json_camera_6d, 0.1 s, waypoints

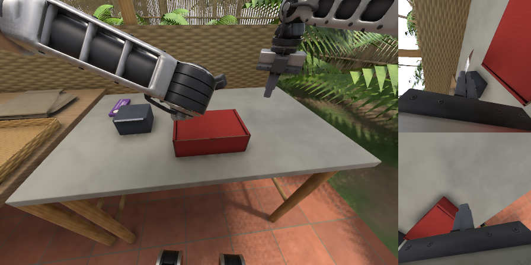R 229 -132 442, 1 75 66, 91 26 -31, 0. L -70 -109 386, -28 -24 93, 5 96 26, 0. Base. Head 3 41. Camera 1135, 0 -75 -66
{"right": {"position": [0.229, -0.132, 0.442], "rotation": [0.404, -0.609, 0.683, 0.915, 0.263, -0.307], "gripper": 0.000}, "left": {"position": [-0.070, -0.109, 0.386], "rotation": [0.959, -0.124, 0.255, 0.054, 0.963, 0.265], "gripper": 0.000}, "base": [0.000, 0.000, 0.000], "head": [0.049, 0.720]}

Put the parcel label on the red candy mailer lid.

{"right": {"position": [0.229, -0.132, 0.442], "rotation": [0.404, -0.608, 0.683, 0.915, 0.263, -0.307], "gripper": 0.000}, "left": {"position": [-0.042, -0.107, 0.387], "rotation": [0.961, -0.123, 0.249, 0.048, 0.957, 0.285], "gripper": 0.000}, "base": [-0.001, 0.000, 0.001], "head": [0.042, 0.719]}
